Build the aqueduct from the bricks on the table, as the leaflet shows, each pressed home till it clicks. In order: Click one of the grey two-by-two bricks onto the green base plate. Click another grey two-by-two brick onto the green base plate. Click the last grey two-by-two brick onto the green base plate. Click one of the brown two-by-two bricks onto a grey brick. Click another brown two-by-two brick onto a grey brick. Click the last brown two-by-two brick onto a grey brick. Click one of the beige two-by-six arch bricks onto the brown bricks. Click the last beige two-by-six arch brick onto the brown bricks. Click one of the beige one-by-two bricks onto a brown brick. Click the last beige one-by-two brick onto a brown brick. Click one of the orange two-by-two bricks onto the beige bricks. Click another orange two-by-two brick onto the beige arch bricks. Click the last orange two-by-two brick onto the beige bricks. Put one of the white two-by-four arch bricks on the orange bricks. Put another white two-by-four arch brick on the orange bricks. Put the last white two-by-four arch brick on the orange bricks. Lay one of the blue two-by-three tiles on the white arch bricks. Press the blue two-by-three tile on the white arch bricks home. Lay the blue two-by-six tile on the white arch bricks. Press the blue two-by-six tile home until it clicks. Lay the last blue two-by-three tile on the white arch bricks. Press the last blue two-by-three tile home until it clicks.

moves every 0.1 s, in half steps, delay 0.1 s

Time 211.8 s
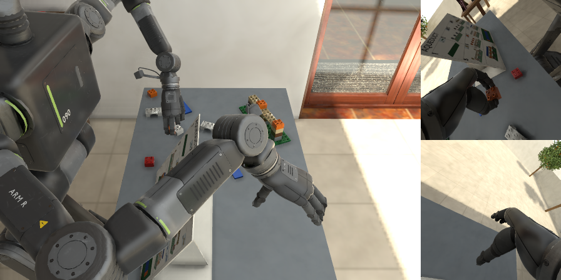C543 R537648357500600500599500485096t515488623i521606624m504606625r487607622l472604602e458610305 L466705485500600500486500599026t515473624i523432625m507432625r490457556l478458551e427605551

L588480559500446500500
L592482554501440498500
L593484549501440498500
L594486543501440498500
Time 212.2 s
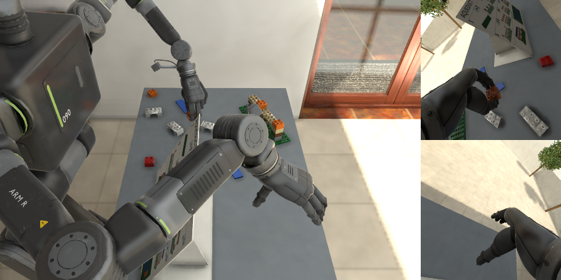C543 R537648358500600500599500485096t515488623i521606624m504606625r487607622l472604602e458610305 L485701497500600500453500588026t515473624i523432625m507432625r490457556l478458551e426603551

L598488539500440500500
L600490535500438500500t503472489i499515496m499515494
L602492529501438498500
L603496525501440498500
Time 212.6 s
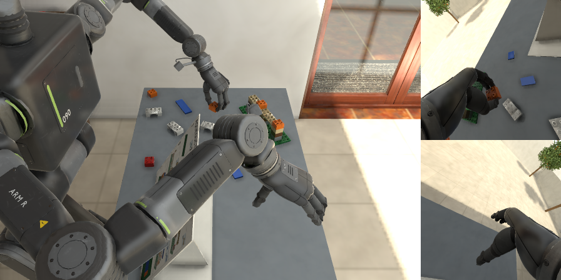C543 R538648357500600500599500485096t515488623i521606624m504606625r487607622l472604602e458610305 L509698508499600499416500555026t516473624i524432625m507432625r490457556l478458551e431610550

L606498520501440498500e553550481
L608502514501438498500
L610504508502438497500
L606510503503438500500
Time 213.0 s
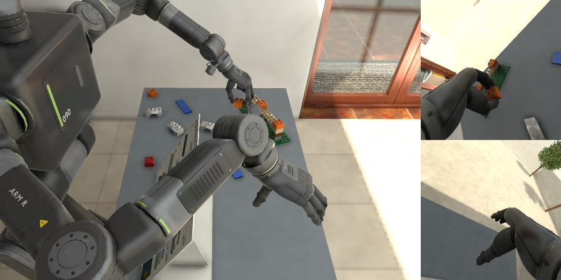C543 R538648357500600500599500485096t515488623i521606624m504606625r487607622l472604602e458610305 L531699512499600499401500513026t516473624i524432625m506432625r490457556l478458551e443621545

L606512497503440500500
L591522489503442500500
L571532487504448498500
L540536489504466498500e545536451
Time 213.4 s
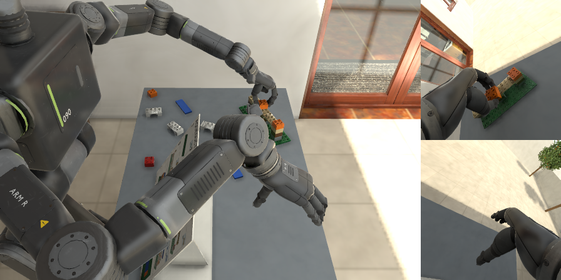C543 R538648357500600500599500485096t515488623i521606624m504606625r487607622l472604602e458610305 L550702512499600499403499476026t516473624i524432625m506432625r490457556l478458551e456631536

L514534495e522520474
L498522499501498498500
hold
hold
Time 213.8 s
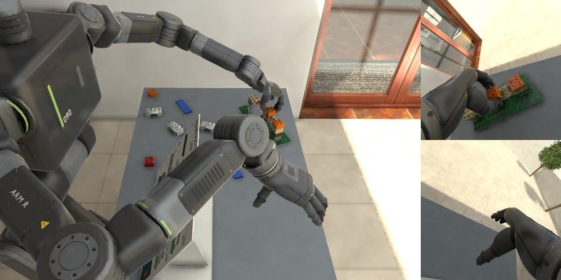C543 R538648357500600500599500485096t515488623i521606624m504606625r487607622l472604602e458610304 L556709512500600500408499461026t516473624i524432625m506432625r490457556l478458551e462637529

hold
hold
hold
L498496496
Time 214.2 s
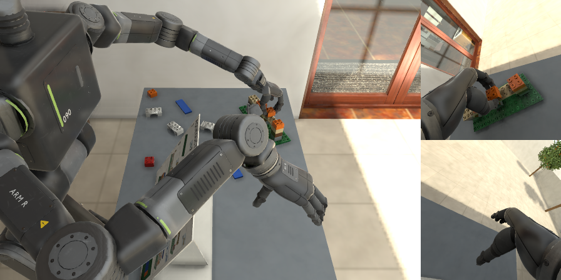C543 R538648357500600500599500485096t515488623i521606624m504606625r487607622l472604602e458610304 L556709511500600500408500461026t516473624i524432625m506432625r490457556l478458551e462637529

hold
hold
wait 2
Lt504472489
hold
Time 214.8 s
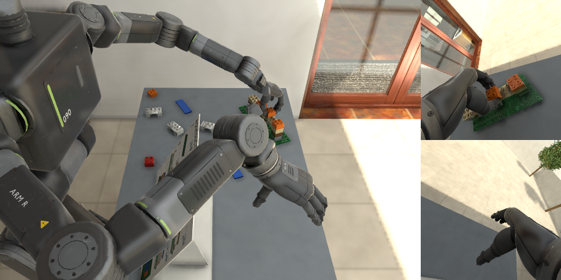C543 R538648357500600500599500485096t515488623i521606624m504606625r487607622l472604602e458610304 L556709511500600500408500461026t516473624i524432625m506432625r490457556l478458551e462637529

hold
L497496498500498500500
L498498496500496500500
hold
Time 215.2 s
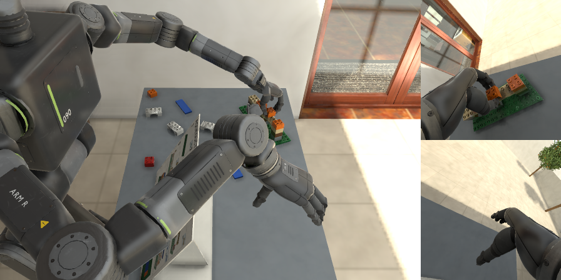C543 R538648357500600500599500485096t515488623i521606624m504606625r487607622l472604602e458610304 L556709511500600500408500460026t517472624i524432625m506432625r490457556l478458551e462637529

L497500498
hold
L497502498
L498506499
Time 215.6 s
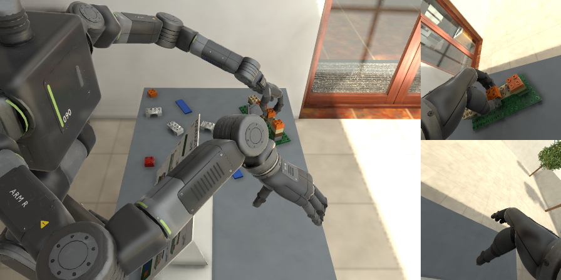C543 R538648357500600500599500485096t515488623i521606624m504606625r487607622l472604602e458610304 L555710511500600500408500460026t517472624i524432625m506432625r490457556l478458551e462637529

L498510499
L498510499
L497516498
hold
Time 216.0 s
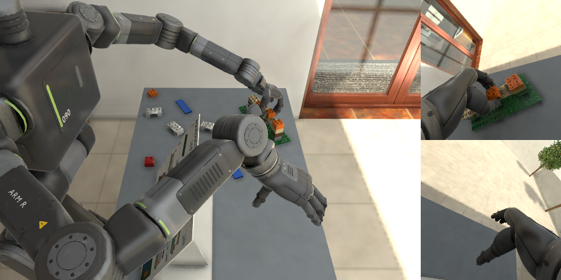C543 R537648357500600500599500485096t515488623i521606624m504606625r487607622l472604602e458610305 L556711511500600500408500460026t517473624i524432625m506432624r490457556l478458551e462638528

hold
L496504499
L496494499
L497492500500504500500
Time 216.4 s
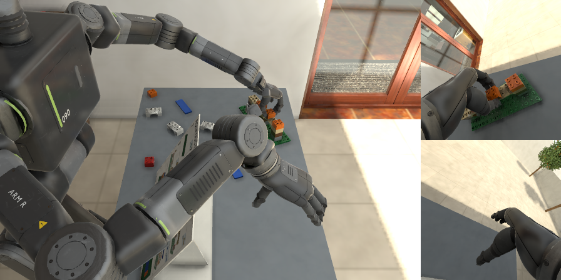C543 R537648357500600500599500485096t515488623i521606624m504606625r487607622l472604602e458610305 L556711511500600500408500460026t517473623i524432625m506432624r490457556l478458551e462638528

L497492500501508498500
hold
L497496498500502500500
hold
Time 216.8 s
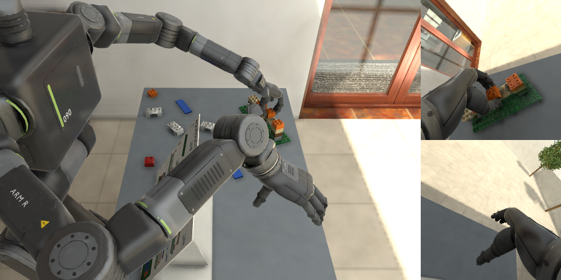C543 R538648357500600500599500485096t515488623i521606624m504606625r487607622l472604602e458610304 L555710511500600500407500463026t517473624i524432625m506432625r490457556l478458551e461637529

L498500499
L498504499t502472490m499513495
L498508499
L497512498
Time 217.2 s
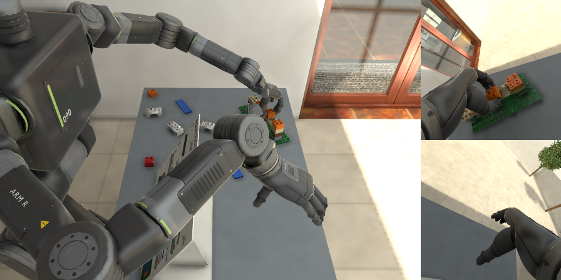C543 R538648357500600500599500485096t515488623i521606624m504606625r487607622l472604602e458610304 L556711511500600500407500463026t517473624i524432625m506432625r490457556l478458551e462638529

L497514498
L497514498
hold
L496510499
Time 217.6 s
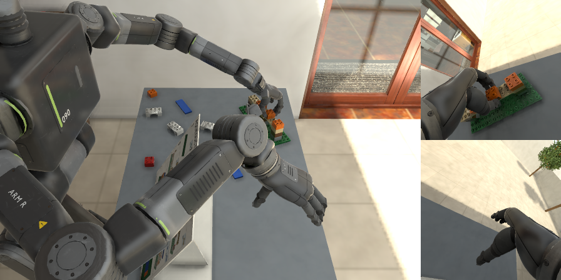C543 R537648357500600500599500485096t515488623i521606624m504606625r487607622l472604602e458610305 L556712511501600500407501463026t516473624i524433625m506432624r490457556l478458551e462638528

hold
hold
L496514499
L496516499
hold
